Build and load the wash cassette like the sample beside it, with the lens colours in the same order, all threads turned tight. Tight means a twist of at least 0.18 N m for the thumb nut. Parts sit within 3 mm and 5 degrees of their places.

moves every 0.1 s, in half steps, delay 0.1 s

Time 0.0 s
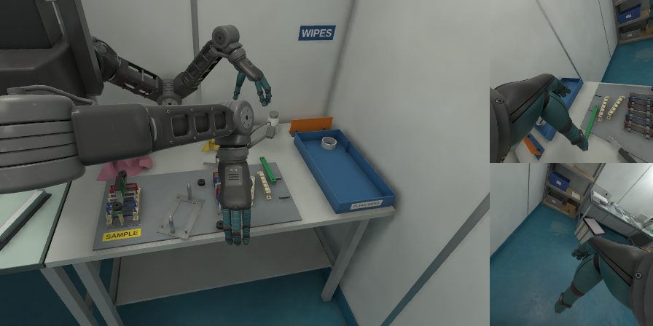C539 R505624355509599508499508400096t515488623i521606624m504606625r487607622e443545313 L510615480503599485414510550096t515512623i521394624m504394625r487393622e430634522

hold
R500496500 L500496500
R500488500e500488500 L500488500e500488500
R500476500e500474500 L500476500e498476500
R500464500e502462500 L500464500e498464500
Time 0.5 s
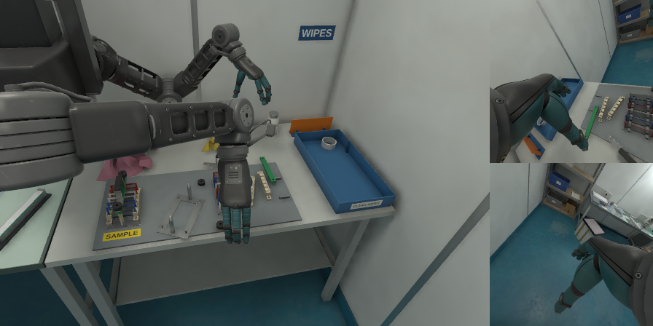C539 R505622355509599508499508400096t515488623i521606624m504606625r487607622e443544313 L510613480503599485414510550096t515512623i521394624m504394625r487393622e430633522

R500456500e500456500 L500456500e500456500
R500448500e498454500 L500446500e504450500
R500448500e498454500 L500448500e504452500
R502452500e498456500 L500452500e502454500
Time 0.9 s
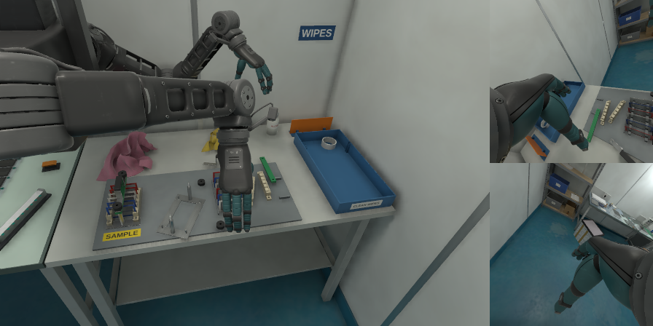C539 R505612355509599508499508400096t515488623i521606624m504606625r487607622e443535312 L510603480503599485414510550096t515512623i521394624m504394625r487393622e431623522

R500456500e500458500 L500458500e500458500
R500458500e500458500 L500458500e500458500
R500458500e500458500 L500458500e500458500
R500458500e500458500 L500458500e500458500
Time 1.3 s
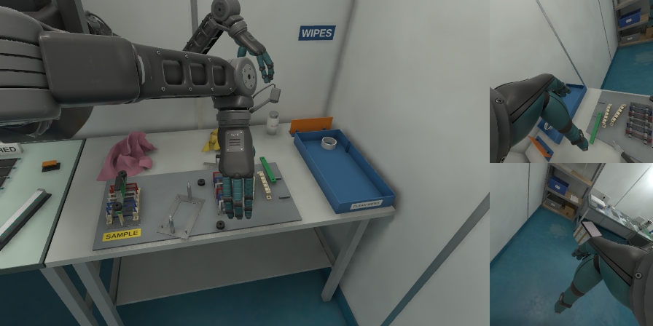C539 R505602355509599508499508400096t515488623i521606624m504606625r487607622e442525312 L510593480503599485414510550096t515512623i521394624m504394625r487393622e431614522

R500458500e500458500 L500460500e500458500
R500460500e500458500 L500460500e500460500
R500462500e500460500 L500462500e500460500
R500460500e500460500 L500460500e500460500
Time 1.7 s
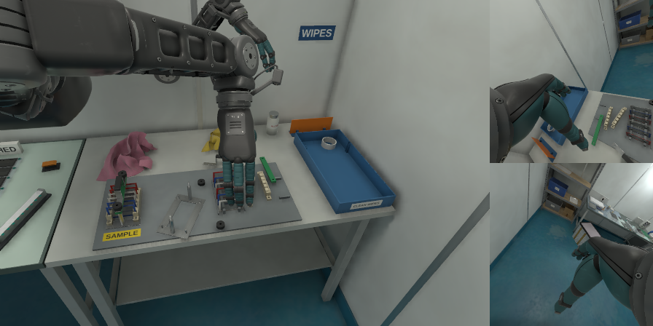C539 R505593355509599508499508400096t515488623i521606624m504606625r487607622e442516312 L510584480503599485414510550096t515512623i521394624m504394625r487393622e431604522

R500460500e500460500 L500460500e500460500
R500462500e500460500 L500462500e500460500
R500462500e502460500 L500462500e498462500
R500466500e504460500 L500468500e496464500
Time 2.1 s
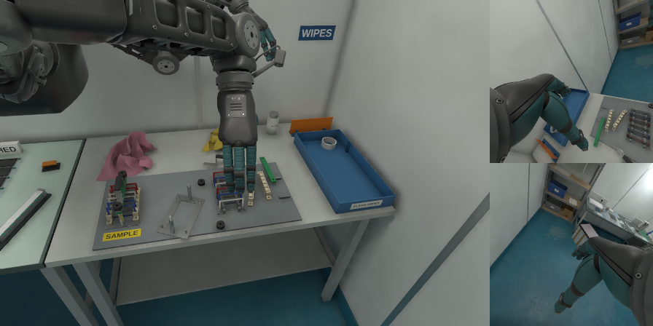C539 R505584355509599508499508400096t515488623i521606624m504606625r487607622e442508313 L510576480503599485414510550096t515512623i521394624m504394625r487393622e431596522

R500478500e504468502 L500478500e494472500
R500492500 L500490500e496486500
hold
R500498500
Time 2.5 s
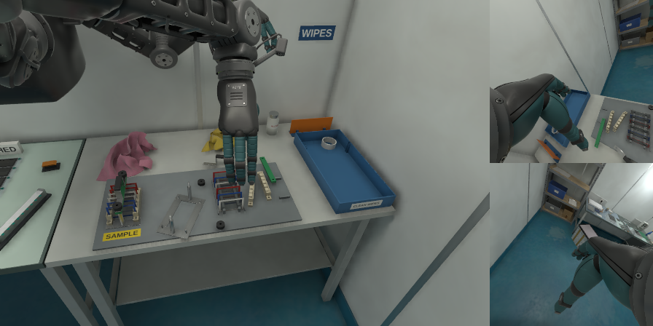C539 R505580355509599508499508400096t515488623i521606624m504606625r487607622e443501313 L510572480503599485414510550096t515512623i521394624m504394625r487393622e430590522

hold
hold
hold
B493500500
B478500500
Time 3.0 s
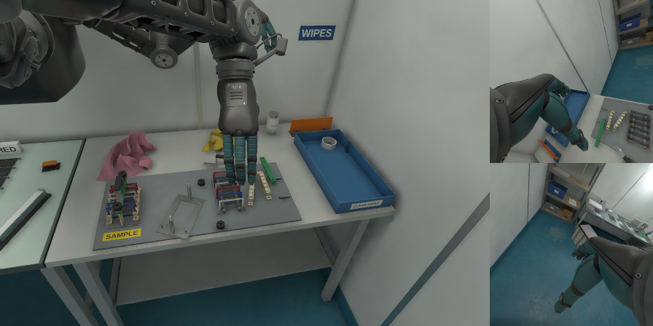C539 R505580355509599508499508400096t515488623i521606624m504606625r487607622e443501313 L510572480503599485414510550096t515512623i521394624m504394625r487393622e430590522

B464500501
B457500501
B461500501
B474500500
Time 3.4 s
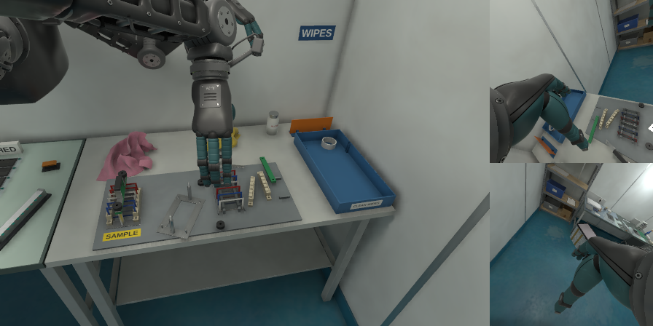C539 R492580353509599508500508400096t515488623i521606624m504606625r487607622e430501310 L497572477503599485414510549096t515512623i521394624m504394625r487393622e417590519

hold
hold
hold
hold
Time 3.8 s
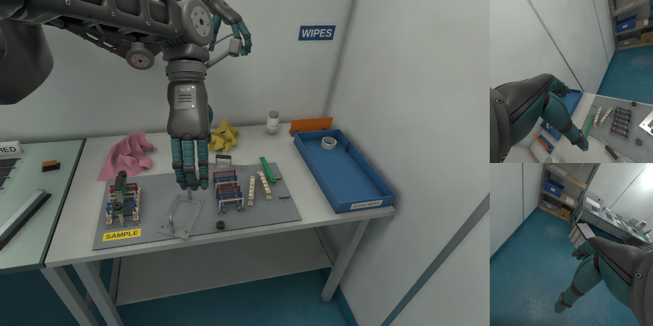C539 R486580351509599508500508400096t515488623i521606624m504606625r487607622e424501309 L491571476503599485414510549096t515512623i521394624m504394625r487393622e410590518

hold
hold
hold
hold
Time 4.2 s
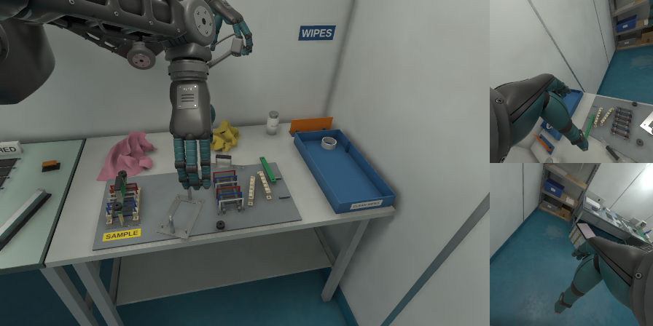C539 R486580351509599508500508400096t515488623i521606624m504606625r487607622e424501309 L491571476503599485414510549096t515512623i521394624m504394625r487393622e411590518

Ri501500500m501500500r500484501
Ri502500500r500456492
Ri502500500m502500500r502438465
Rr503453448
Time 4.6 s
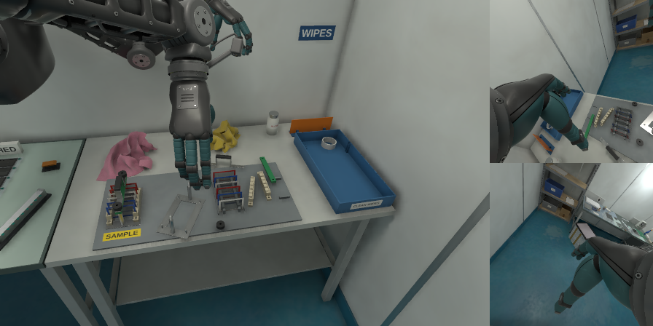C539 R486580351509599508500508400096t515488623i522605624m505606625r487574619e424501309 L491571476503599485414510549096t515512623i521394624m504394625r487393622e411590518

Rr502479458
hold
Rr500500492
Rr500501496
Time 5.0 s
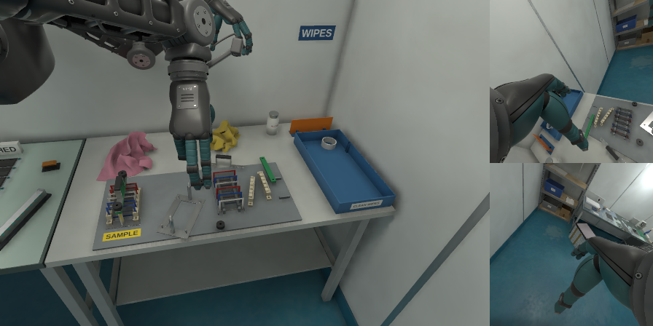C539 R486580351509599508500508400096t515488623i523606624m506606625r490539570e424501309 L491571476503599485414510549096t515512623i521394624m504394625r487393622e411590518

R500502500502502500500
R500504498506504500500
R500508496512510500500
R500512496518516500500e488508484
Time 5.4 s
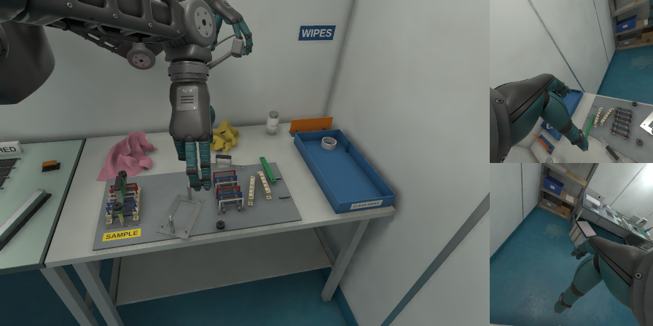C539 R486581351509599511497512401096t515488623i523606624m506606625r490540566e424502308 L491571476503599485414510549096t515512623i521394624m504394625r487393622e411590518

R500516496526522500500e482510480
R502520496534528500500e478520474
R504524498540534499500e476530466
R508522502548542499500e472536464
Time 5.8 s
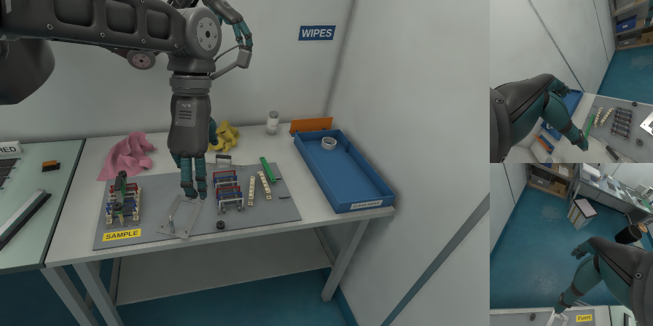C539 R487584351514594530479532408096t515488623i523606624m506606625r490540566e420505304 L491572476503599485414510549096t515512623i521394624m504394625r487393622e411590518

R512522506554548499500e469542462
R518522510560554499500e467552460
R526518514566560501500e467560462
R534514514570564503500e467570464
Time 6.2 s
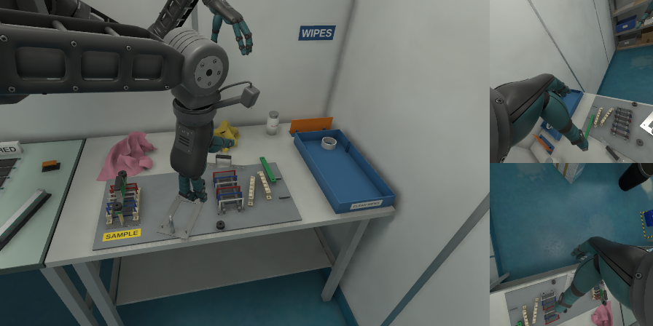C539 R491588353532575558450565443096t515488623i523606624m506606625r490540566e414514296 L491571476503599485414510549096t515512623i521394624m504394625r487393622e411590518

R544510513574570505500e470580468
R554510511578574509500e474588474
R562510505582578515500e476596482
R568512499584580521500e480600486
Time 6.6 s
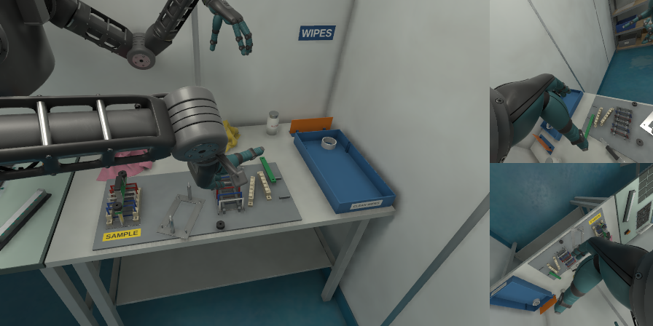C539 R502590356565541564435574518096t515488623i523606624m506606625r490540566e407530289 L491571476503599485414510549096t515512623i521394624m504394625r487393622e411590518

R574520497586580527500e486608498
R578534493586578533500e492608508
R578546497587576539500e504606520
R572566501587574547500e508604530
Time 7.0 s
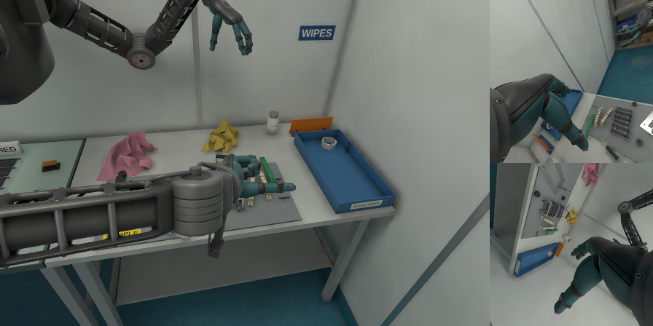C539 R519595353590525535459525588096t515488623i523606624m506606625r490540566e404553288 L491571476503599485414510549096t515512623i521394624m504394625r487393622e411590518

R566584511585568553500e519604542
R556600529583562557500e523600552
R547612553579556563500e529592560
R535618574573550565500e535582568
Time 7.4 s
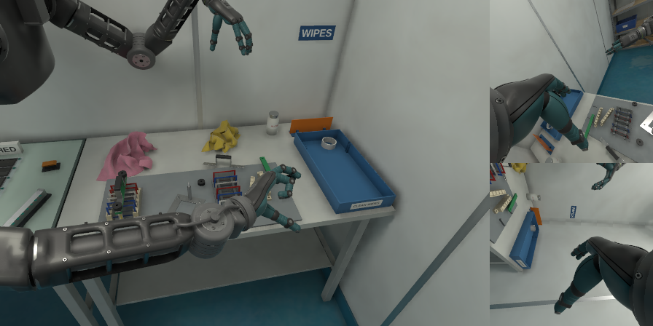C539 R532616356587549511512458590096t515488623i523606624m506606625r490540566e408575297 L491571476503599485414510549096t515512623i521394624m504394625r487393622e411590518

R533612586563546563500
R535600592551540559500
R531586600543534555500
R522574610535528554500
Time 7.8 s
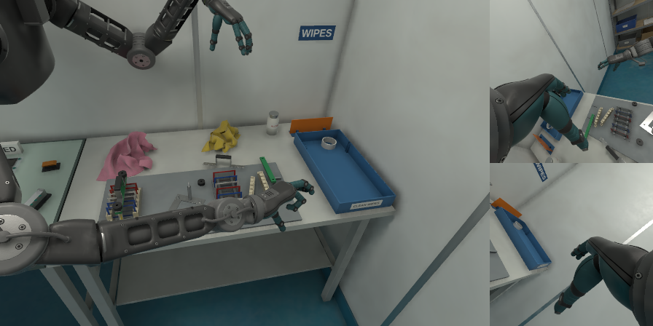C539 R539641374561578514562442553096t515488623i523606624m506606625r490540566e417591313 L491571476503599485414510549096t515512623i521394624m504394625r487393622e411590518

R510564618529522554500
R502550622525518550500
R492538620519514546500
R484528616515510542500
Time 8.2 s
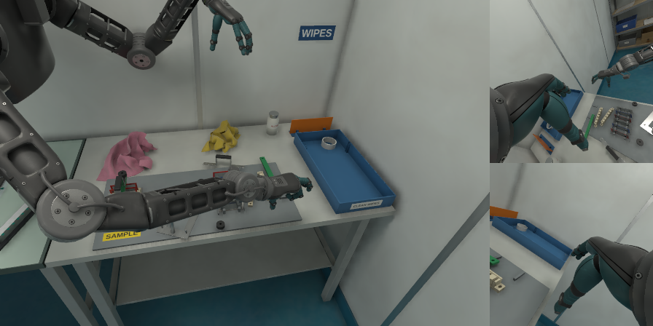C539 R539655400531592525588462529096t515488623i523606624m506606625r490540566e430595331 L491571476503599485414510549096t515512623i521394624m504394625r487393622e411590518

R480518608513508538500
R477510596508504534500e533490564
R477506584504502530500e531484554
R481500568502502524500e525486546
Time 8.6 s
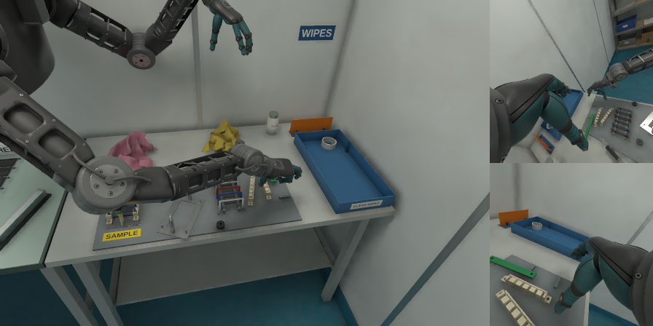C539 R534659423506595532597486522096t515488623i523606624m506606625r490540566e438595347 L491571476503599485414510549096t515512623i521394624m504394625r487393622e411590518

R481498556502502518500e517490536
R485498540502502514500e512490528
R488498526500500510500
R496498512
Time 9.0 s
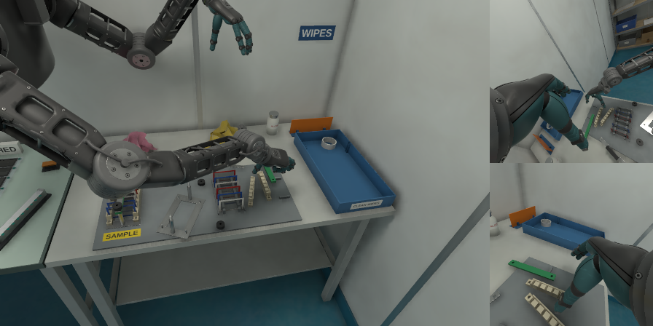C539 R530659435494594534598499520096t515488623i523606624m506606625r490540566e442593356 L491571476503599485414510549096t515512623i521394624m504394625r487393622e411590518

R498500506
hold
R500500500
hold
R500504498t500508501i500489501m500492500
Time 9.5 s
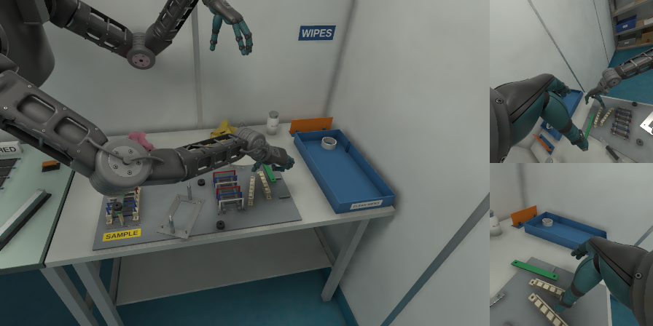C539 R529659436493594533598500520096t515488623i523606624m506606625r490540566e442592357 L491571476503599485414510549096t515512623i521394624m504394625r487393622e411590518

R498514498500500502500t500512501i500485501m500488500
R496528498t500513501i501487500m500488500
R496544496t500512500i501489500m500488500
R496552494500502502500t500513500i500488500m500488500
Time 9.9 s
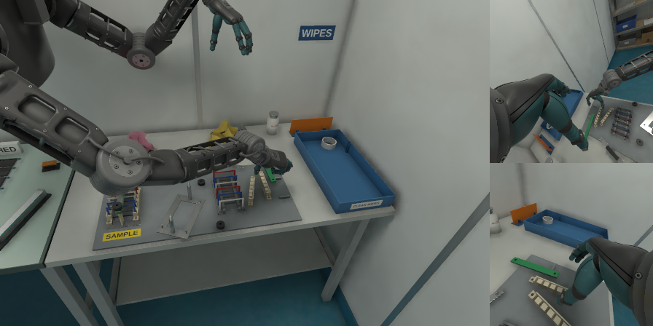C539 R529663435492594533598501521076t515501624i524590625m506594625r490540566e442593358 L491571476503599485414510549096t515512623i521394624m504394625r487393622e411590518

R496552494t500512500i500488500m500488500
R498544496t500512500i500488500m500488500
R498532498t500511500i500488500m500488500
R500520500498500500500t500510500i500490500m500488500
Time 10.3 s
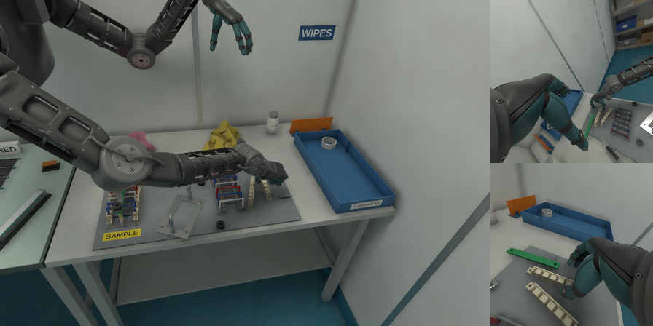C539 R528673434492594534598502520046t515516624i524575625m506578625r490540566e441595363 L491571476503599485414510549096t515512623i521394624m504394625r487393622e411590518

R500510500t500509500i500495500m500493500
Rt500503500i500497500m500495500
Rt500503500m500497500
Rt500502499i500498499m500498499
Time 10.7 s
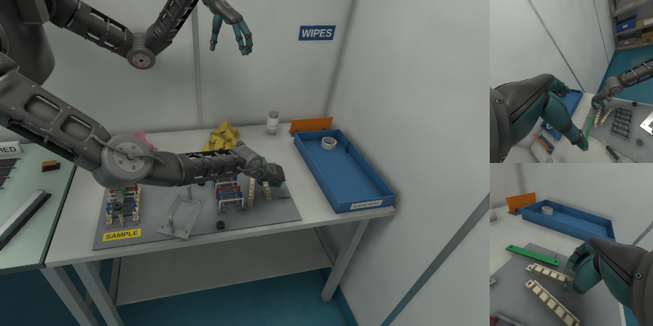C539 R528675434492594533598502520028t515524624i524567625m506568625r490540566e441595365 L491571476503599485414510549096t515512623i521394624m504394625r487393622e411590518

R500502500t500501500i500499500m500499500
R502510500t501507498i499496499m500496499r500500498
R502518500t501513497i499494499m500494498r500500497
R502522500t500500501i500501500m501500500r501500500
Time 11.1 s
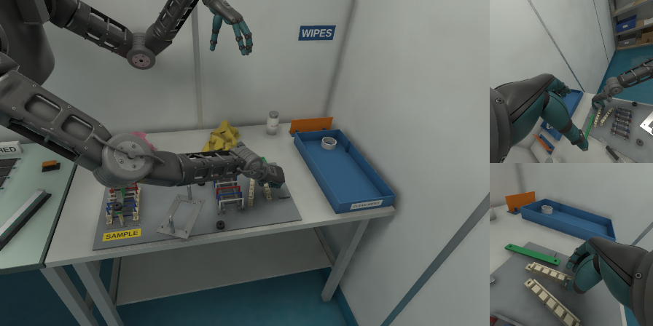C539 R528677434492594533598502520020t516529623i523564625m506565625r490540565e441595365 L491571476503599485414510549096t515512623i521394624m504394625r487393622e411590518

R500526500500500502500m500503501r500500502
R500526500t499493502r500500502
R500522500
R500516500
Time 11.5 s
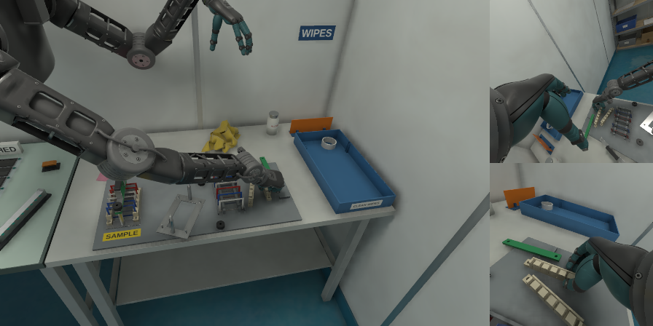C539 R528682434491594533598503520023t515528625i524566625m506566625r490540566e441594371 L491571476503599485414510549096t515512623i521394624m504394625r487393622e411590518

R500512500
hold
hold
hold
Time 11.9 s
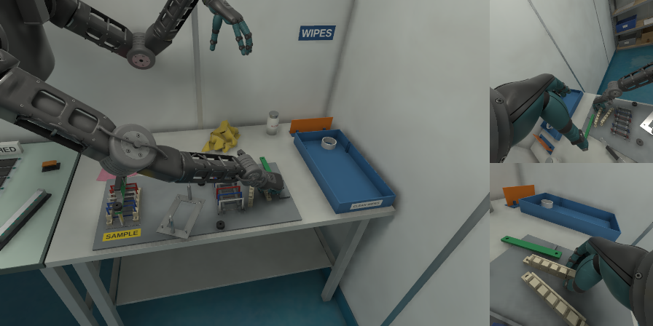C539 R528684434491594533598503520024t515527625i524566625m506566625r490540566e441594374 L491571476503599485414510549096t515512623i521394624m504394625r487393622e411590518

Rt500506500i500496500m500495500
hold
Rt500506500i500496500m500495500
Rt500505500i500496500m500495500
Rt500500499i500496500m500495500
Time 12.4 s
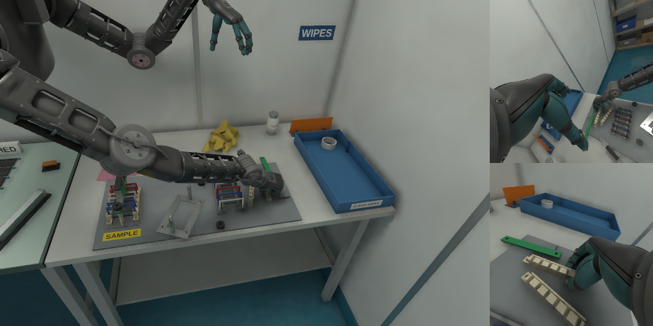C539 R528684434491594533598503520015t515532625i524562625m506562625r490540566e441594374 L491571476503599485414510549096t515512623i521394624m504394625r487393622e411590518

Rt500503499i500499500m500499499
Rt501512497i499497499m500497498r500500498
Rt502520494i499495498m500494497r500500497
R500496500t502521492i499492497m500491496r500500497
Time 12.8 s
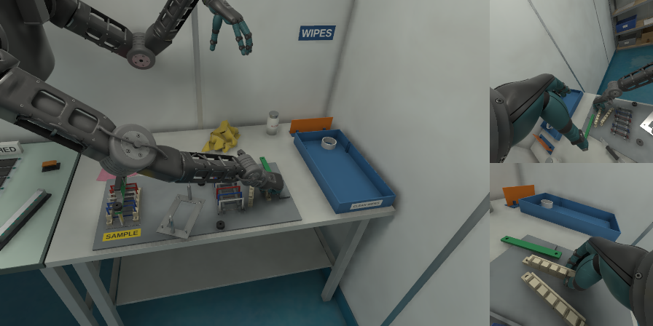C539 R528684434491594533598503520013t515533625i524561625m506561625r490540566e441594374 L491571476503599485414510549096t515512623i521394624m504394625r487393622e411590518

R500486500t502519493r500500497
R498472498t502519493i498490496m499489495r500500497
R490458494502502500500r500500497
R478448486502504500500r500500497e491510416
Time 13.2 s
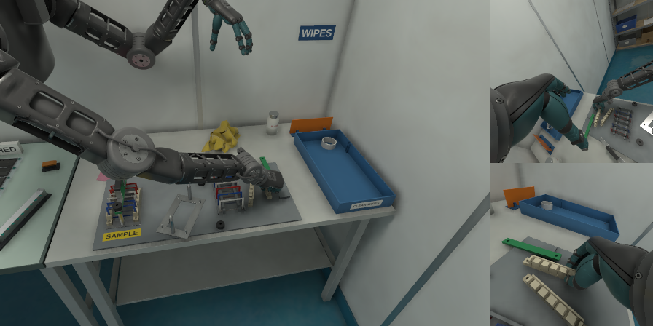C539 R528681434491594533598503520010t515535624i524561625m507561625r490540562e441595370 L491571476503599485414510549096t515512623i521394624m504394625r487393622e411590518

R458444473500508500500
R439446461500512500500i499490497r500501497
R427454455502514500500
R421466455502514502500
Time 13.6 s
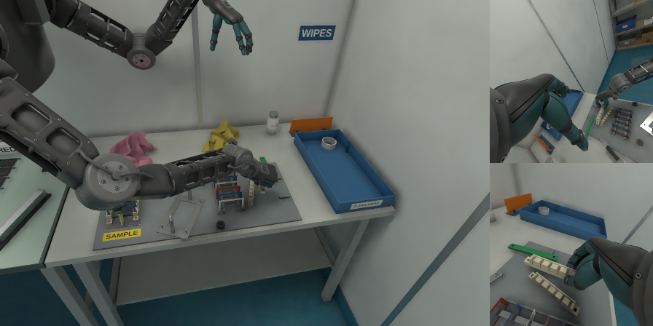C539 R520670428494594533599502514010t515535624i523561625m506561625r490541558e435598350 L491571476503599485414510549096t515512623i521394624m504394625r487393622e411590518

R419474453502514502500t501519493r500501499e447510421
R417480453502514500500e445504425
R417488451502516500500e443502433
R415494451500516502500
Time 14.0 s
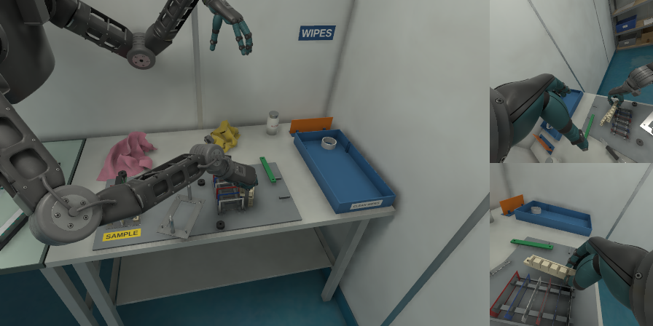C539 R502663418498594534600502502010t515535624i524561625m506561625r490542556e423601331 L491571476503599485414510549096t515512623i521394624m504394625r487393622e411590518

R417500451500516502500
R417506451500516502500
R417512451500516500500
R419518451500514500500e443486453
